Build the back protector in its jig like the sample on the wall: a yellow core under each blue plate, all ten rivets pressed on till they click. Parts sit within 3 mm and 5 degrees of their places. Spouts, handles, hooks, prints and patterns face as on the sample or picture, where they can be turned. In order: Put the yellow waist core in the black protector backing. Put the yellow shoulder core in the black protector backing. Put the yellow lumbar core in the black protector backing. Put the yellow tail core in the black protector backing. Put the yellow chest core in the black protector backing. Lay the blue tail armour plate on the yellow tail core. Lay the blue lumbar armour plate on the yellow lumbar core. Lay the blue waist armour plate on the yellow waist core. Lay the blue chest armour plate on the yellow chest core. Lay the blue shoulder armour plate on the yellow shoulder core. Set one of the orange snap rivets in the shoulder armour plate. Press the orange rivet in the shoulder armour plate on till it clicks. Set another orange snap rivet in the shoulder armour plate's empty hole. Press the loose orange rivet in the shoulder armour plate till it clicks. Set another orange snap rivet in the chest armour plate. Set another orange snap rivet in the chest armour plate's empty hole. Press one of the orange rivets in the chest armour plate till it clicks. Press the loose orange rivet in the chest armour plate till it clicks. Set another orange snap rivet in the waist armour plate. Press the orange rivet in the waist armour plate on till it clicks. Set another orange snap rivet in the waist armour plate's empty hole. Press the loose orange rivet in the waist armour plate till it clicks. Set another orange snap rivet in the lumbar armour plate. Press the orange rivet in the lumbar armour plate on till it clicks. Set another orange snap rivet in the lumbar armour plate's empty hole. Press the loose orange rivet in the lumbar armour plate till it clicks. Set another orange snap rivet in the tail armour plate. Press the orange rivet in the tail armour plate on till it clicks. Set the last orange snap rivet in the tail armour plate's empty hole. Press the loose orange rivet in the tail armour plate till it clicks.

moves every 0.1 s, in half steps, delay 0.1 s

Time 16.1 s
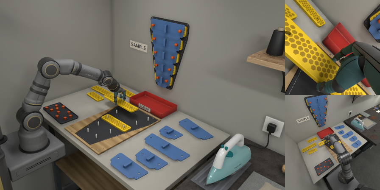C526 R480685599501600501571499570034t512507604i512570605m505537553e396612542

R624516449500496500500
R591526461
R550524479
hold
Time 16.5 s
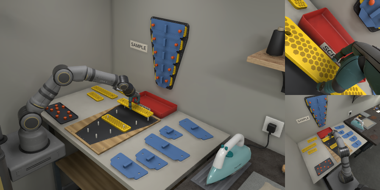C526 R499688591500600501570499571034t512507604i512570605m505537553e411621542

hold
R500500500
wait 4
R497500501
hold
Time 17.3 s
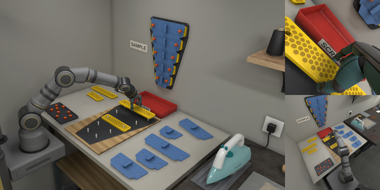C526 R501689590501600501570499571034t512507604i512570605m505537553e414623542

hold
hold
hold
R502506501
R501512503
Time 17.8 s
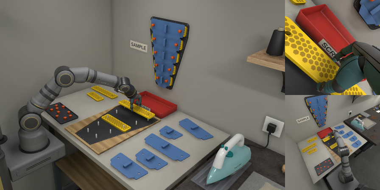C526 R501689590501600501570499571034t512507604i512570605m505537553e413623542

R501520503
R500524500
R500528500
R500530500
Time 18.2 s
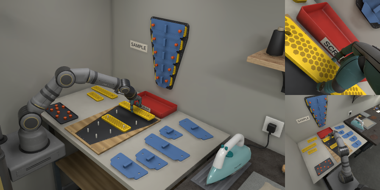C526 R501693591501600501570499571034t512507604i512570605m505537553e414624542

R500526500
R500520500
R501512498
hold
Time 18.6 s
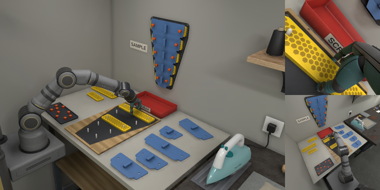C526 R501697591501600501570499571034t512507604i512570605m505537553e415625542

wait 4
Rt501508500i501492500
R500498500t500501500i500499500
Rt500499500i500501500
Rt500498500i500501500
R500496500t500498500i500502500
R500490500t500497500i500503500
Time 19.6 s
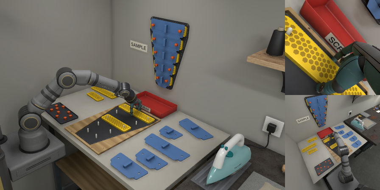C526 R501697591501600501570499571038t512504604i512572605m505537553e415625542

R500474500t500494500i500507500m500499503
R499454506m500500505
R489438531m500499506
R474434563t501499500m500500505
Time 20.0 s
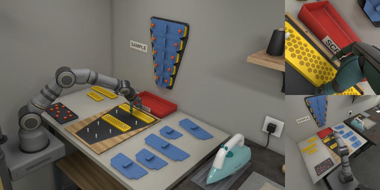C526 R501693591501600501570499571046t512499604i512578606m505536557e414624542

R455452601m500500504
R445470626501500498500
R440488639t500501500
R440496643
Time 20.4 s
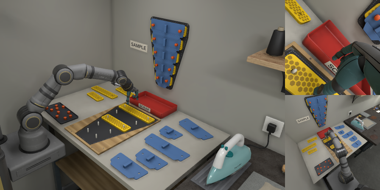C526 R494685607501600501570499571047t513498604i512579606m505536562e410623548

R440500643501500498500
R440504643
R440512639504500498500
R445522630
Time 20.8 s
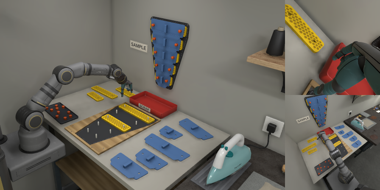C526 R484685631502600501570498571046t513499604i512579606m505536562e407628559

R456538600
R471546567
R485536533
hold
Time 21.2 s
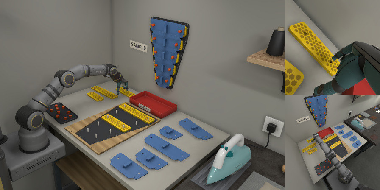C526 R477691648502600502570497571046t513499604i512579606m505536562e406637569

hold
R501500498
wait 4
R502498497
hold
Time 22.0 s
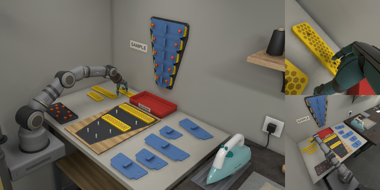C526 R476693649502600503570496571046t513499604i512579606m505536562e406639570

hold
hold
hold
R502514501
R502526501
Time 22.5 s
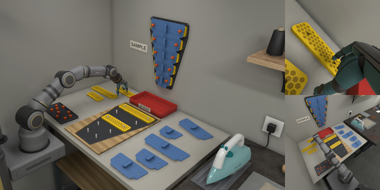C526 R477692648502600503570496571046t513499604i512579606m505536562e406639570

R502532501
R501526498
R501516498
R500508496
